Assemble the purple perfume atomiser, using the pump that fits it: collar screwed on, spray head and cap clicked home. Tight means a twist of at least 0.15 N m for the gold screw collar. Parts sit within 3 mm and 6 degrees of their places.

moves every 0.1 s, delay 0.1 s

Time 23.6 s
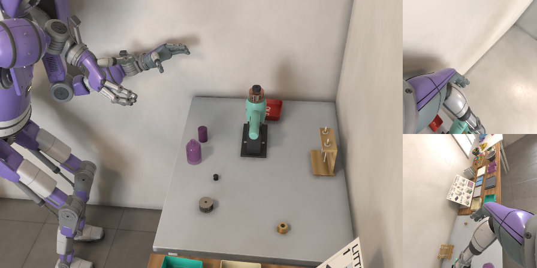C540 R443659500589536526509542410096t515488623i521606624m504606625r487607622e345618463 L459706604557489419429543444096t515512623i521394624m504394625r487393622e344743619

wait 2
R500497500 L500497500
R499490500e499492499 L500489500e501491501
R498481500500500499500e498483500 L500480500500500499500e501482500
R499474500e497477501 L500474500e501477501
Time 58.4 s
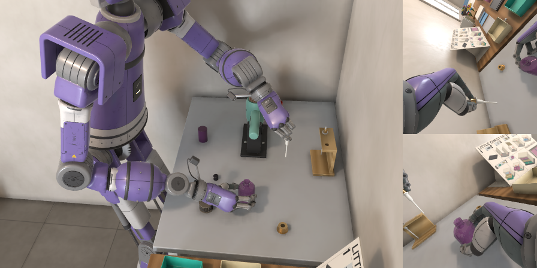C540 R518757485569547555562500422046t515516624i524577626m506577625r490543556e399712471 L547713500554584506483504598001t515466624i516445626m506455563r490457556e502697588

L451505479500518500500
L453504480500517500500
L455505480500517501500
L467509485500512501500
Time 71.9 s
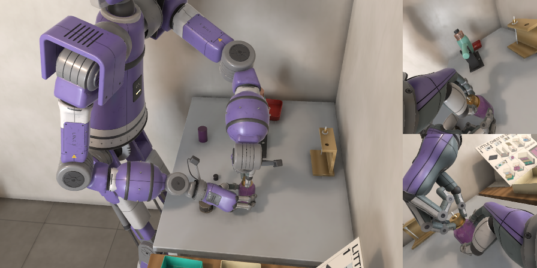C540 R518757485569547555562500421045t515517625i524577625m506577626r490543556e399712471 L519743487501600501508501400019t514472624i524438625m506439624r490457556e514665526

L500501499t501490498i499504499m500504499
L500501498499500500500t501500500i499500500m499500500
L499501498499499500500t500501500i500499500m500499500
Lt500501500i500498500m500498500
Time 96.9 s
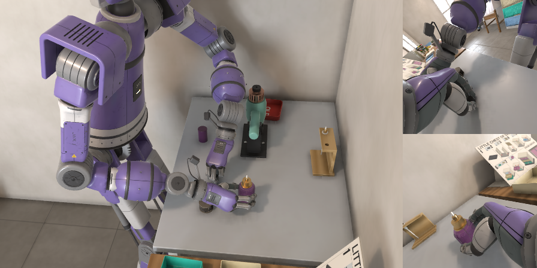C540 R518757485569547555562500421045t515517624i524576625m506577625r490543556e399712471 L495764512500600500537500593009t516465623i524441625m506441624r490460562e501691602

Lr500499497
L500498500
L501487499500499500500t501487496i498507498m500507498r500499497
L503474497500497500500t501486496
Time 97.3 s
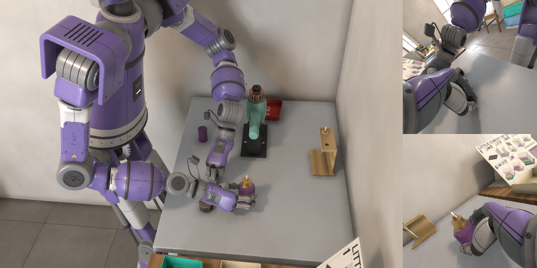C540 R518757485569547555562500421045t515517624i524576625m506577625r490543556e399712471 L495763512500600500537500593009t516465623i524441625m506441624r490458558e501691602

L508464491500491500500
L514457484500485500500
L519458479500482500500
L522461476500481500500
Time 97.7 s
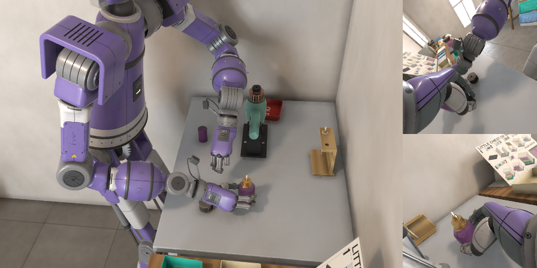C540 R518757486569547555562500421045t515517624i524576625m506577625r490543556e399712471 L500746507500600500521500598009t516465624i523441625m507441625r490458556e503689603

L525464473500481500500
L526468471500482500500e512501474
L528476468500481500500e511502469
L528486469500482500500
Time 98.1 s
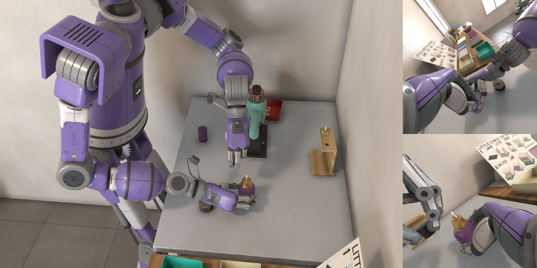C540 R518757486569547555562500421045t515517624i524576625m506577625r490543556e399712471 L510733497499600500496500600009t516465624i523441625m507441625r490458556e507689595

L521501477500487500500
L512513488500493499500
L504511496500497499500
L500504499
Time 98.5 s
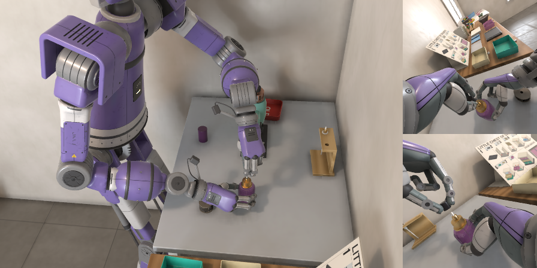C540 R518757485569547555562500421045t515517624i524576625m506577625r490543556e399712471 L520733487499600501476499597009t516465624i523441625m507441625r490458556e509692584

hold
hold
L499504501t502483494i499510497m499509496r500499500
L499507501500500501500t502479491i498512495m499511494
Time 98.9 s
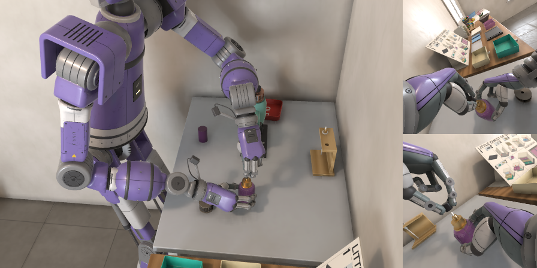C540 R518757485569547555562500421045t515517624i524576625m506577625r490543556e399712471 L520733486500600500476500597009t516465624i523441625m507441625r490458556e508692584

L500507500
L500505500t502477491i498513495m499512495
L500504500
hold
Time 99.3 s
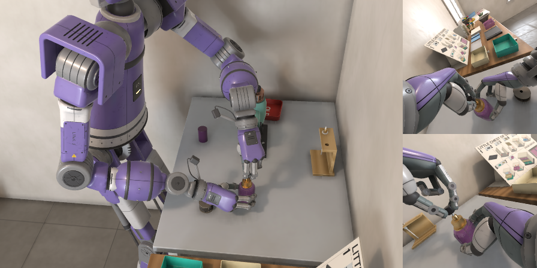C540 R518757485569547555562500421045t515517624i524577625m506577625r490543556e399712471 L519735487499600500476500597007t516464624i524443625m505442624r490457556e508693584

hold
L500504501500519500500
L500505501500539500500
L502505501500546501500
